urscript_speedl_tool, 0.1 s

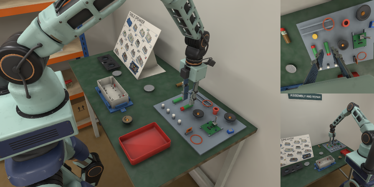R 198 565 678, 1 100 0, 50 0 -86, 32. Base. Camera 635, -2 62 79, 100 3 0

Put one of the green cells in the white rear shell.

speedl(in_tool([-0.006, 0.001, 0.087, 0.03, -0.03, 0.00]), a=5)
rq_move(196)
set_base([0.000, 0.000, 0.00])
